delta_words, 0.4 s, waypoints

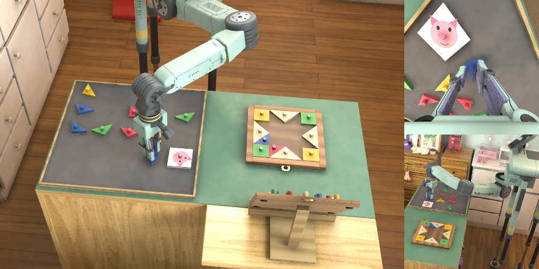R -115 1239 1037, 0 100 0, -68 0 -73, 22. Base. Camera 2022, 2 75 66, 100 -3 0

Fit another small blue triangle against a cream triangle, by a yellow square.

R down 5 close 22 B500500500
